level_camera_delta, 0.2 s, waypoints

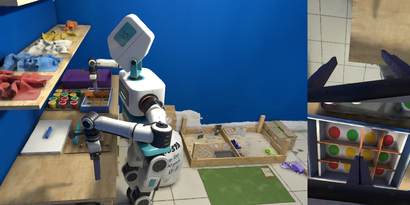R -440 856 1746, 5 100 0, -7 0 100, 2. L -238 794 822, 0 100 0, -37 0 93, 128. Base. Camera 956, 2 47 88, 100 -5 0

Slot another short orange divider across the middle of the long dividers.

R497506500500500500498 L500500500 B500500500
